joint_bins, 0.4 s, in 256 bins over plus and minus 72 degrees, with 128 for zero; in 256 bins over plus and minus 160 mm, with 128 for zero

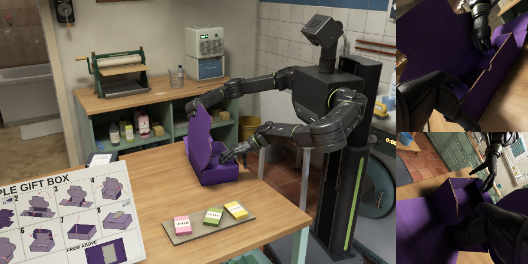R joints 72 36 -78 75 108 -63 -80, 579 -113 39, 25 6 -97, -24 97 0, 0, tips 13 31 104, 18 41 105, 4 41 105, -10 39 101, -23 38 91. L joints 94 46 -115 128 23 -58 89, 488 87 64, 23 -8 -97, -91 33 -24, 81, tips 12 10 103, 18 -88 105, 4 -94 104, -10 -91 102, -23 -85 87. Torso joints 668. Base. Camera 922 1258 765, -22 -89 -41, -97 25 -3

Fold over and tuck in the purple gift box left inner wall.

128 128 128 128 128 128 128 0 128 128 128 128 128 128 128 128 127 128 128 128 128 128 128 148 129 106 114 155 174 87 255 128 128 128 128 128 128 128 132 128 128 129 128 128 128 128 128 128 128 128
